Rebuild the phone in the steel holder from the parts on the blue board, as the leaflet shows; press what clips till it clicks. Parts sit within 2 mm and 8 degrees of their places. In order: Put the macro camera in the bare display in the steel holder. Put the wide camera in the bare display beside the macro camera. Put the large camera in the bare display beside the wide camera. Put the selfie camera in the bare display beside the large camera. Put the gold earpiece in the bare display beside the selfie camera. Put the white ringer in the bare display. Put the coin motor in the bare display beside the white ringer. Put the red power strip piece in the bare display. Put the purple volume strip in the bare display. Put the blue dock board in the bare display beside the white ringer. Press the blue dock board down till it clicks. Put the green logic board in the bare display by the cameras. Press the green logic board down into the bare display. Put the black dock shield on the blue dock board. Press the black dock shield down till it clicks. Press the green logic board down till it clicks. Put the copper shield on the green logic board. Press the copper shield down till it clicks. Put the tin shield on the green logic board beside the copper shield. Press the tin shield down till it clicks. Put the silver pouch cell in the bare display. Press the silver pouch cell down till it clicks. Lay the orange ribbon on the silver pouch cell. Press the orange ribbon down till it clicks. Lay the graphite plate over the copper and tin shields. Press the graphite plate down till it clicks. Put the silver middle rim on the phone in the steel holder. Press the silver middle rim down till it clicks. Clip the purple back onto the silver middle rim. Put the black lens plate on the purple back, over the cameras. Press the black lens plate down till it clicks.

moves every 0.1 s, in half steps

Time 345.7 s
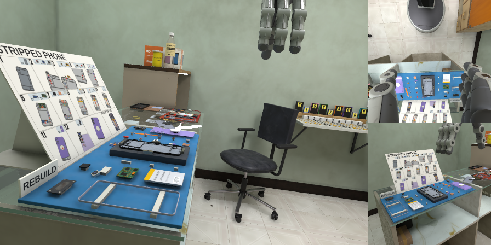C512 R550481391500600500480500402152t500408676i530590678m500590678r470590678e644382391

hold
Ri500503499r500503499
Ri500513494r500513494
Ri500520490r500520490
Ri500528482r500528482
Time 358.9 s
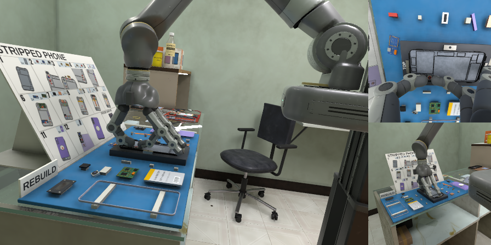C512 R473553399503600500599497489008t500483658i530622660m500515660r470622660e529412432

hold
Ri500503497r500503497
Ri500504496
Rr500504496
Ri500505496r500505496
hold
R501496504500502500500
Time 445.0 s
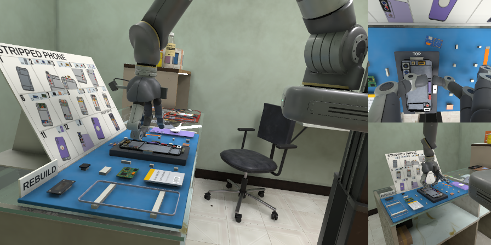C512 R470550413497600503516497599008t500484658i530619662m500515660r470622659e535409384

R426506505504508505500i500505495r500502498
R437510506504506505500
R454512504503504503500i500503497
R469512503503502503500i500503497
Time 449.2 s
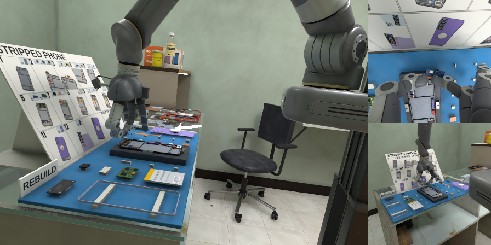C512 R460549413494600506519495598004t500485658i530614666m500512660r470607670e532413382

R545490488500454500500
R545496488500430500500
R545500491499414498500
R545500491499404498500
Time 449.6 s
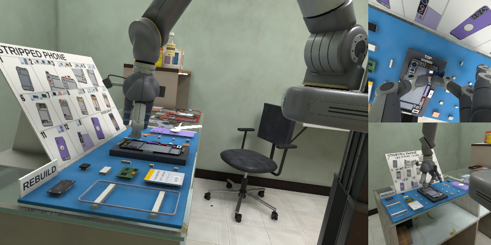C512 R469548411492600503479495598004t500485658i530614666m500512660r470607670e537404390

R544500490500400500500
R542498488500400500500
R544498490500400500500
R544500490499400498500
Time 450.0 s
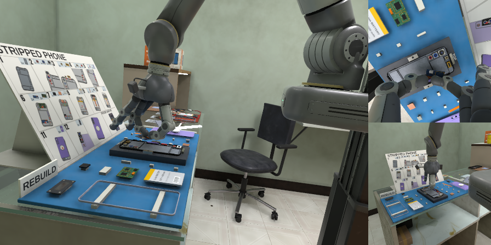C512 R480548408492600497412494547004t500485658i530614666m500512660r470607670e542398404

R544500490499400498500
R542500488499400498500
R542500488499400498500
R539500491500400500500
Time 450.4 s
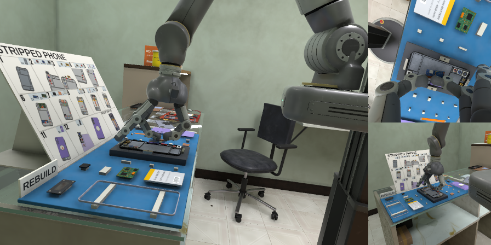C512 R490548405497600492404495471004t500485658i530614666m500512660r470607670e545396414

R535500492500400500500
R529500491499402498500e502500524
R520502493499406498500e495504519
R515504496499414498500
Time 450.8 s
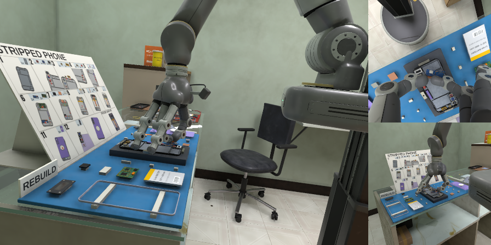C512 R496548403503600492451494413004t500485658i530614666m500512660r470607670e545395420

R507506499500428500500
R503508500500442500500
R502506499500460500500
R500506500500476500500
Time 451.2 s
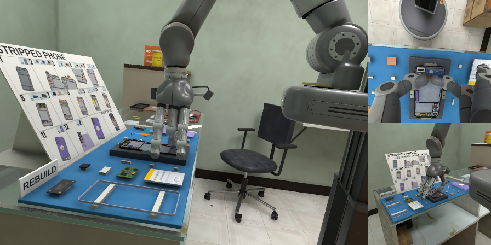C512 R498549403506600494492494400004t500485658i530614666m500512660r470607670e543397423

R500502500500488500500
R500500500
R499500498500500500500
hold
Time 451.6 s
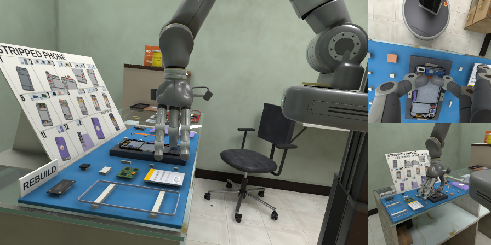C512 R498550403507600494500494400004t500485658i530614666m500512660r470607670e543397423

R500500500
hold
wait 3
R500504500501500502500
R500508500504500505500
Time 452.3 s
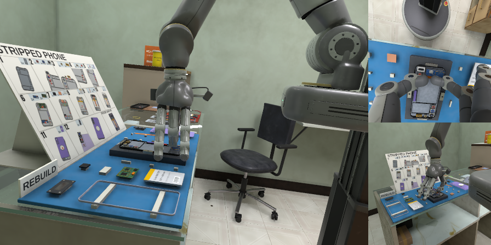C512 R497550403506600495500495400004t500485658i530614666m500512660r470607670e543397423

R500510500504500505500
R500508500504500502500
R501506502
R500504500t500502499m500497498r500499501
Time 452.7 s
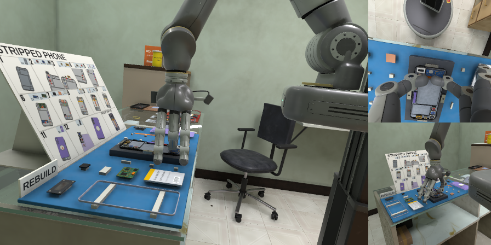C512 R497552403505600497500497400004t500485658i530614666m500512660r470607670e542398420

R500502500t500501500m500499500r500499500
Rt500499500m500501500r500500499
Rt500497500m500503500r500501500
hold
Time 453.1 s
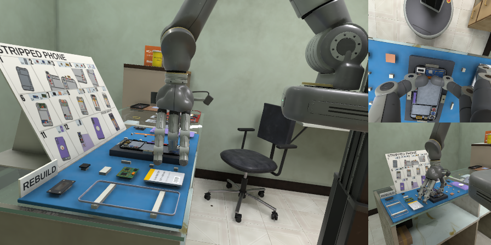C512 R497552403505600497500497400005t500485658i530614666m500513660r470606670e542398420

Rt500498500i500504497r500507496
Ri500507494r500510492
Ri500507494r500509493
Rr500509493
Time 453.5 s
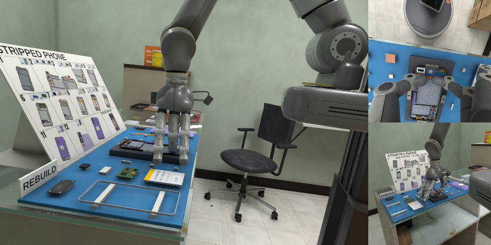C512 R497552403505600497500497400009t500483658i530618663m500515660r470615664e542398420

Ri500505496r500507494
Rr500506495
Ri500505496r500505496
Ri500505496
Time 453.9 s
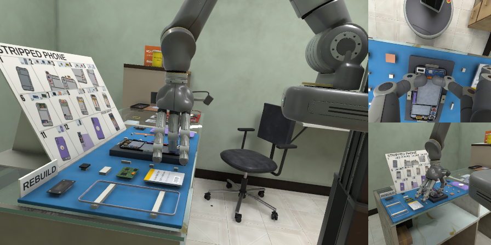C512 R497552403505600497500497400009t500483658i530621660m500515660r470623658e542398420

Rt500504500m500495500
Rt500505500
Rm500495500
Rt500501500m500498500
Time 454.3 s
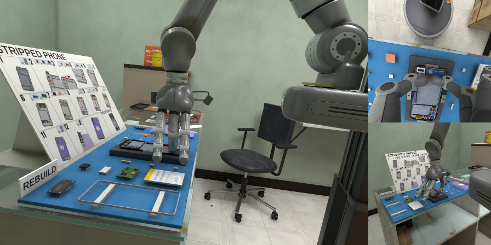C512 R497552403505600497500497400004t500485658i530623659m500512661r470625657e542398420

Rt500501499i500501499m500496498r500499501
Rt500501498i500497502m500495497r500495504
Rt500503498i500495504m500494497r500493506
R500500500500504500500i500495504r500493506
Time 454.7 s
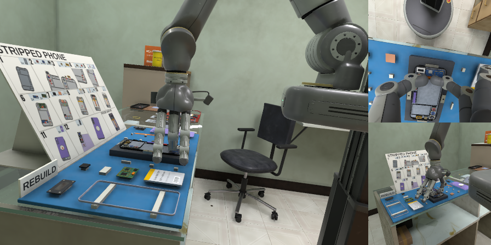C512 R497552403505600497500497400003t500485658i530617663m500512661r470620661e542398420

R500498500500508500500i500498502m500495497r500492506
R501498502500512500500
R501500502500514500500i500500499r500497502
R500502500500510500500r500496503
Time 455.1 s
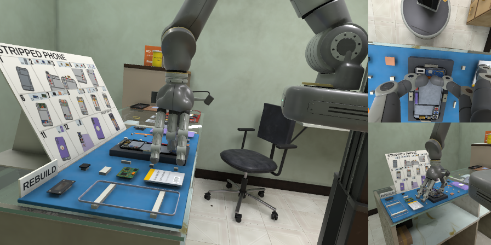C512 R497552403505600497492497400003t500485658i530614666m500512661r470613667e542398420

Rt500502499m500496498r500497502
R500500500t500501499i500500501m500499499r500499501
Rt500499500i500501500m500501500r500502499
Rt500498500m500502500
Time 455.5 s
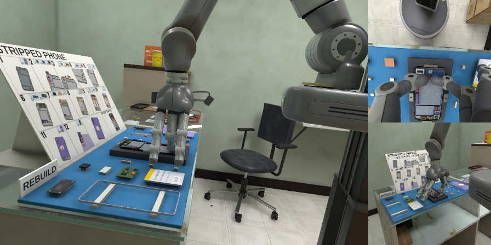C512 R497552403504600497490497401004t500485658i530614666m500512661r470612667e542398420

Rt500497500m500503500
Rt500498500i500504497m500504500r500504497
Rr500505496
hold
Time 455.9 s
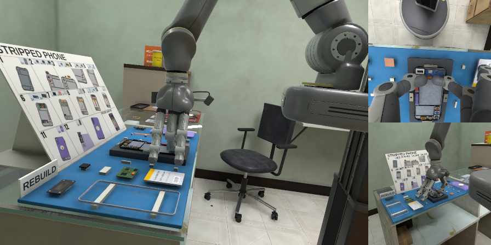C512 R497552403505600497490497401010t500483658i530617663m500516661r470616664e542398420

hold
Rr500501499
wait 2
R500498500
R502494499t500503500i500507494m500496499r500510491
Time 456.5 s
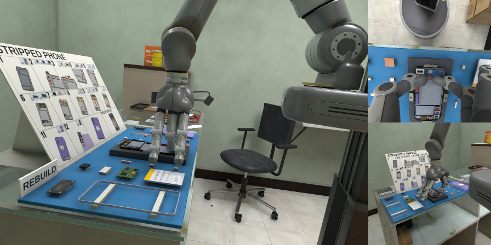C512 R497552403505600497490497401010t500483658i530618663m500516661r470614666e542398420

R504494492501500504500t500502499i500506495m500496498r500509492
R504496483502500506500t500502499i500501499m500495498r500505496
R506498479504500505500i500502498m500499500r500508493
R506502479504500505500t500502499i500499501m500497499r500504496
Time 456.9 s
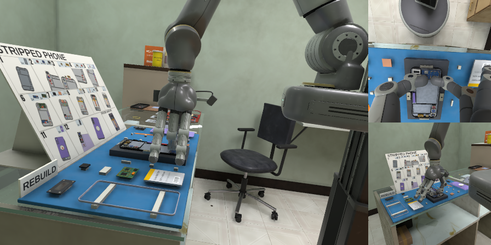C512 R498551400501600499490499401004t500485657i530621660m500512659r470618663e544396416

R504504489t500499500i500503497m500500501r500507494
R502504499501500502500t500501500i500498502m500497499r500502498
R500510503t500500501i500502498m500501501r500504497
R500516500r500503497
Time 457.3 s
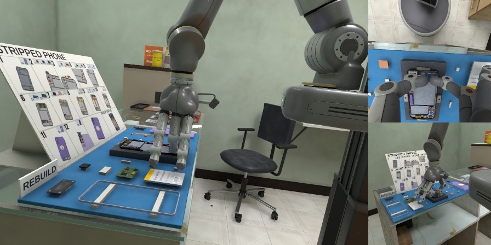C512 R499553399500600500490500401002t500485656i530621660m500511659r470622660e543396414

R499522498m500502501r500503497
R499528498
R500532497
R499538496t500498503i500501499m500498500r500499501
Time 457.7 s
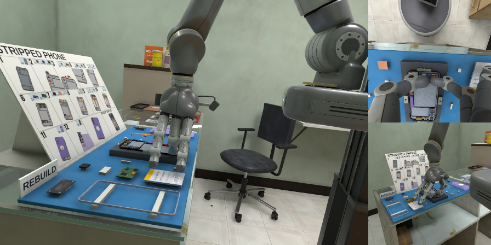C512 R499554399499600500490500401002t500486653i530622659m500512658r470624657e542397414

R499540496i500498502m500497501r500493505
Ri500495504r500493506
R499538496t500499505i500495504r500492506
Ri500495503r500493505
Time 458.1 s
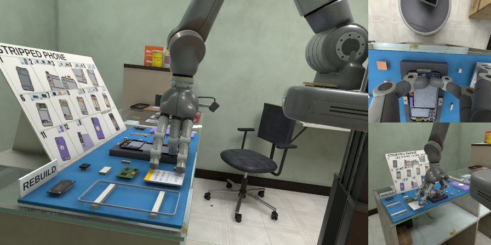C512 R499554399499600500490500401000t500486651i530616664m500509655r470618662e541398414

Ri500498501r500492506
hold
Ri500501499r500494504
Rr500494504
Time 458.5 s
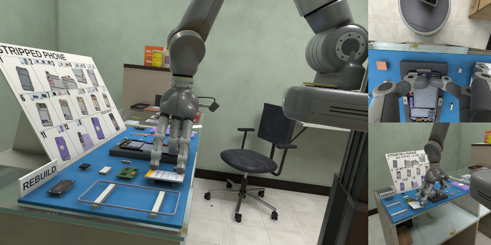C512 R499554399499600500490500401000t500486651i530612668m500508655r470611668e541398414

hold
hold
R499522496
R499508496t500498506i500503498m500503504r500504497
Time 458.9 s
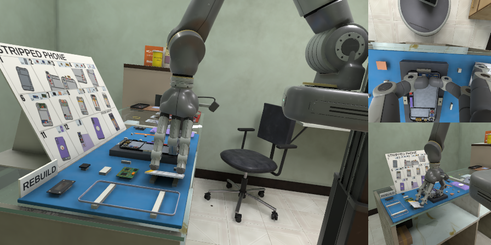C512 R499554399499600499490499401000t500486651i530611668m500508655r470608670e542397414

R500496497t500496506i500509493m500507504r500508495
R500486497t500495505i500513489m500509503r500510493
R498486494t500495504r500514489
R493488488t500497502i500509492
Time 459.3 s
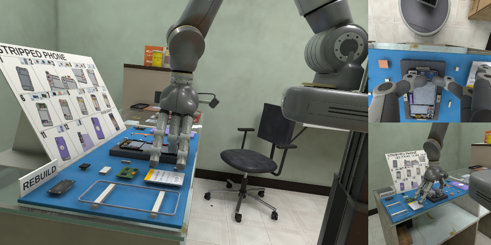C512 R499552398500600500490500401010t500482657i530617664m500515660r470618663e544396414

R481490471497502500500t500499501
R469492453t500502500i500507494m500499500
R460496437496500501500t500504499i500504496m500497499r500498502
R453500425493500501500t500502500i500505495m500498500r500501500
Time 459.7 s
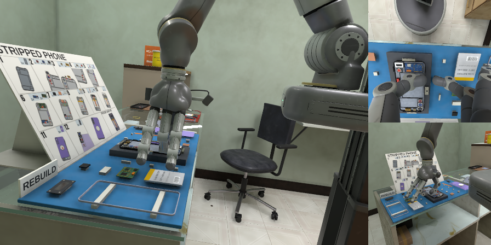C512 R492550389500600498489498401010t500482658i530621661m500516660r470624657e542397411

R452502423t500502499i500503497m500498499r500499501
R454504426496500501500t500499501i500503497m500500501r500501499
R461504434496500501500i500503497
R468502446496500501500r500503497
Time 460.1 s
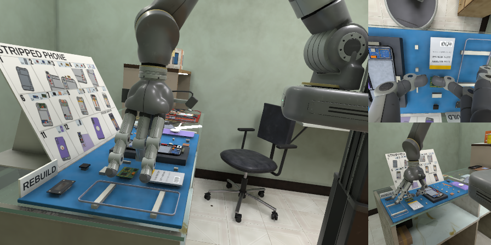C512 R482550372500600494489494401008t500483658i530618663m500515660r470622659e535403406

R475500461i500507494
R483500473
R491502486i500507494
R496502495r500504496
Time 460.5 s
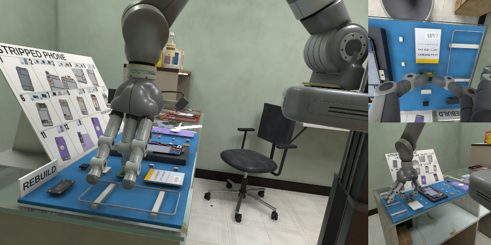C512 R478551366500600493489493401009t500483658i530624658m500515660r470622659e533406403

hold
R500500500
hold
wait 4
R500506500
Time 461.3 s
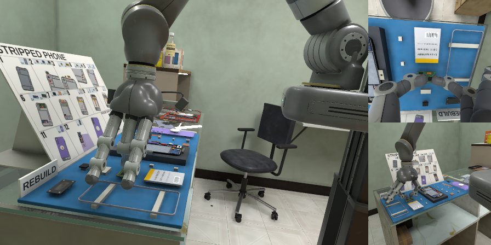C512 R478551366499600493489493401009t500483658i530625657m500515660r470622659e533406403

R500512500
R500516500
R500518500
R500516500
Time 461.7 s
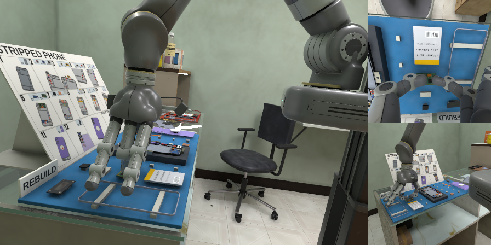C512 R478554365499600493489493401009t500483658i530625657m500515660r470622659e531407403

R500514500
R500510500
hold
R500502500
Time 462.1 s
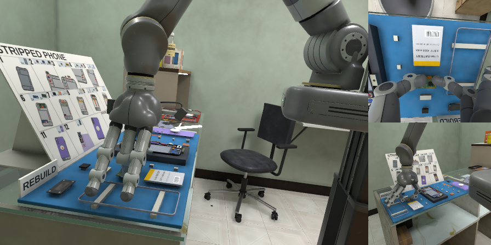C512 R478556365499600493489493401009t500483658i530625657m500515660r470622659e530409402

Rt500505500m500495500r500502498
hold
Rm500495500
Rt500499500m500499499r500503497
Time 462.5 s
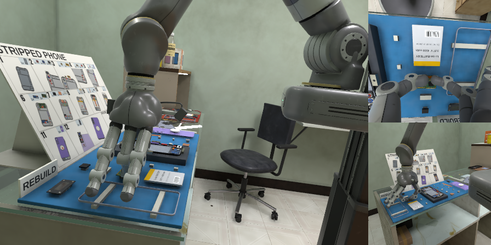C512 R478556365499600493489493401004t500486658i530625657m500513661r470621660e530409402

Rt500501499i500498501m500495497r500502498
Rt500501498i500495505m500495496r500498501
Rt500502499i500493506m500495497r500497503
Ri500492506r500497503
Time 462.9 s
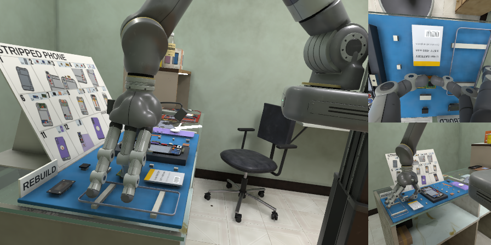C512 R478556365499600493489493401004t500485658i530621660m500512661r470617664e530409402

Ri500492506r500498501
Ri500493505
Ri500492505r500499501
R500498500
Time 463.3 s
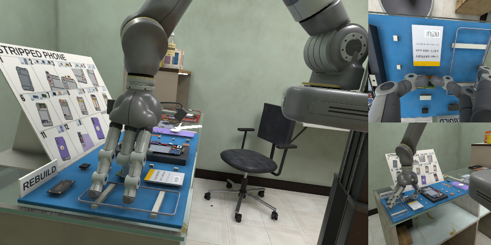C512 R478556365499600493489493401004t500485658i530613666m500512661r470611668e530409402

R500492500
R499486506500502500500i500497502
R499478514
R498474533
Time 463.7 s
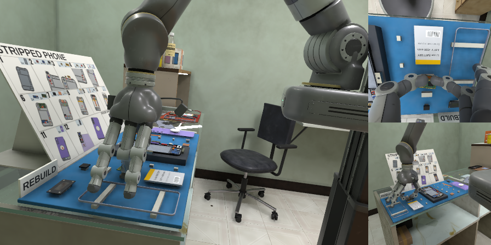C512 R478553367499600493488493401004t500485658i530606670m500512660r470613667e531407403

R496476555503502500500e518482519
R492482575504502499500
R489490584506502498500
R492498590506502498500
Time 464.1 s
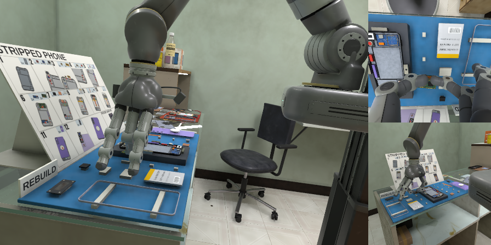C512 R477549379499600496487496401003t500485658i530606671m500512660r470613667e534404409

R490502589506502501500
R491502580
R494502568503502500500
R495502554
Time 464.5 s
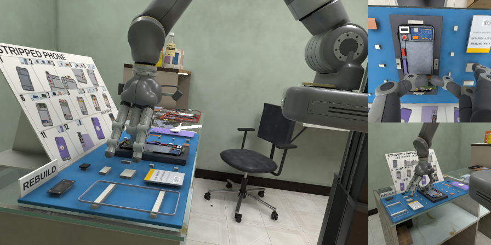C512 R475550400499600499486499401003t500485658i530606671m500512660r470613667e535403417

R497504537502502499500
R498502523
R499500511503500500500
hold
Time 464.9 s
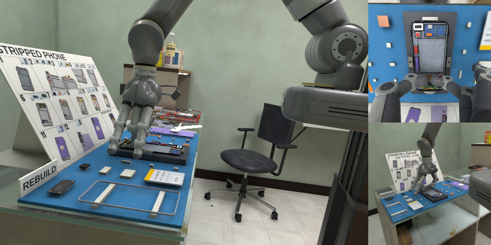C512 R474550406500600500485500401003t500485658i530606671m500512660r470613667e535404419

R500500500
hold
hold
hold
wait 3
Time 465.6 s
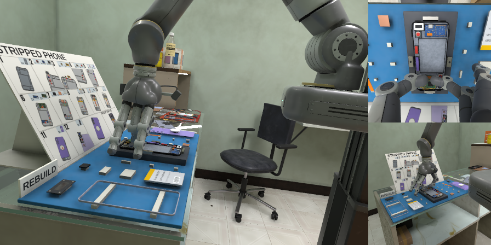C512 R474550406500600500485500401003t500485658i530606671m500512660r470613667e534404419

R500504500500496500500
R500508500500492500500
R500510500499492498500
R502510499499494498500
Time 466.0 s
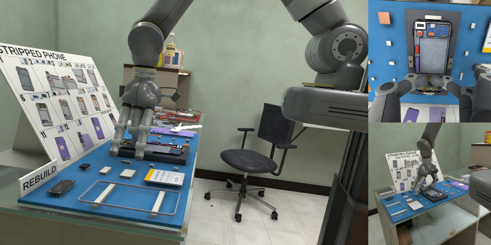C512 R474552406500600500490500401003t500485658i530606671m500512660r470613667e533405419

R500508500
R499504498m500497499
Rt500501500m500499500
R500502500t500499500m500501500
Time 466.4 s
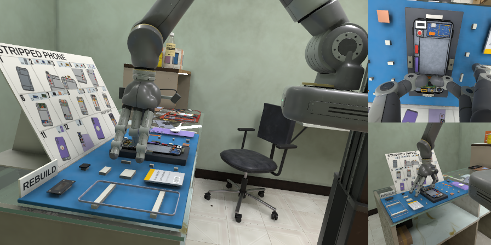C512 R474552405500600500491500400004t500485658i530606671m500512660r470613667e533405420

Rt500497500m500502500
Rm500503500
Rm500502500
hold
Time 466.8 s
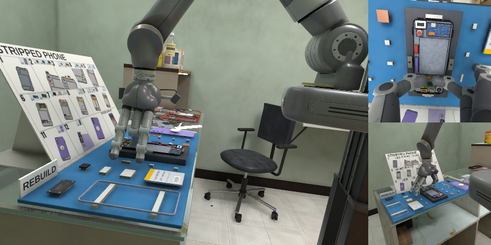C512 R474553405500600500491500400008t500483658i530606671m500514660r470613667e533405419

hold
R500498500t500498501
R498496501t500500501i500519486m500499499r500511490
R494496505t500503499i500516488m500496498r500510492
